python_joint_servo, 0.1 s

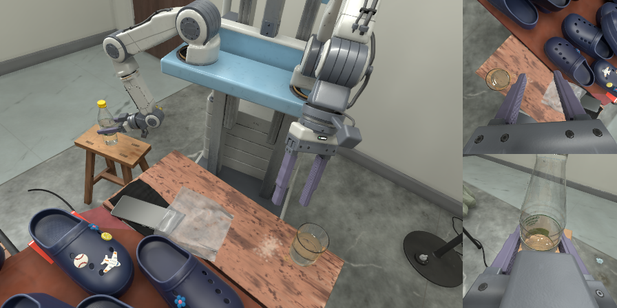R joints 90 111 98 -16 -97 -9, 348 -580 551, 28 -89 -37, -95 -30 0, 55. L joints 4 10 126 0 19 -150, 700 217 976, 42 3 -91, 53 -82 22, 48. Torso joints 664. Camera 1042 178 1382, -69 -18 -70, -37 92 12
right.servo_j([1.570, 1.944, 1.716, -0.286, -1.691, -0.152])
right.gripper.move(0.055)
left.servo_j([0.077, 0.171, 2.203, 0.009, 0.334, -2.611])
left.gripper.move(0.048)
torso.move(0.664)

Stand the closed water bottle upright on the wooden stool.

right.servo_j([1.572, 1.939, 1.720, -0.289, -1.684, -0.147])
right.gripper.move(0.080)
